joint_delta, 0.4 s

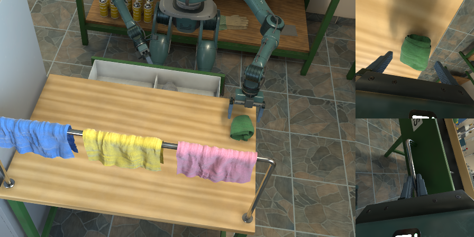R joints -38 36 -20 122 -142 11 -95, 284 -131 696, 68 57 -46, 56 0 83, 12. L joints 83 32 -80 51 76 -76 20, 669 303 879, 27 1 -96, -2 100 0, 110. Torso joints 334. Base. Camera 1755 58 2210, -61 -2 -79, -11 99 7

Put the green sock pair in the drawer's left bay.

R495503500500500501500489 L477455478414507551472500 B500500500
